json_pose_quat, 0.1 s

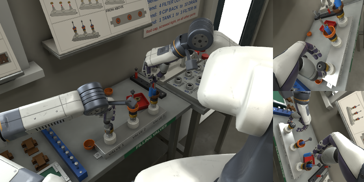R 533 47 1053, 24 6 -97, 20 97 11, 0, tips 15 41 124, 24 51 125, 6 53 125, -10 42 60, -21 40 54. L 469 208 918, 0 0 -100, -99 11 0, 44, tips 15 -14 125, 24 -73 125, 6 -73 126, -10 -40 66, -21 -39 59. Base. Camera -88 152 1484, 79 -6 -61, -8 -100 0
{"right": {"position": [0.533, 0.047, 1.053], "rotation": [0.119, 0.106, 0.986, 0.041], "gripper": 0.000, "thumb": [0.015, 0.041, 0.124], "index": [0.024, 0.051, 0.125], "middle": [0.006, 0.053, 0.125], "ring": [-0.010, 0.042, 0.060], "little": [-0.021, 0.040, 0.054]}, "left": {"position": [0.469, 0.208, 0.918], "rotation": [0.002, 0.666, -0.746, 0.000], "gripper": 0.044, "thumb": [0.015, -0.014, 0.125], "index": [0.024, -0.073, 0.125], "middle": [0.006, -0.073, 0.126], "ring": [-0.010, -0.040, 0.066], "little": [-0.021, -0.039, 0.059]}, "base": [0.000, 0.000, 0.000]}

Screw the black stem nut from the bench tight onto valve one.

{"right": {"position": [0.533, 0.048, 1.053], "thumb": [0.016, 0.045, 0.123], "index": [0.023, 0.049, 0.125], "middle": [0.006, 0.051, 0.124], "ring": [-0.010, 0.042, 0.059]}, "left": {"position": [0.469, 0.209, 0.918], "gripper": 0.028, "thumb": [0.010, -0.021, 0.124], "index": [0.023, -0.073, 0.125], "middle": [0.006, -0.073, 0.125], "ring": [-0.010, -0.040, 0.065]}}
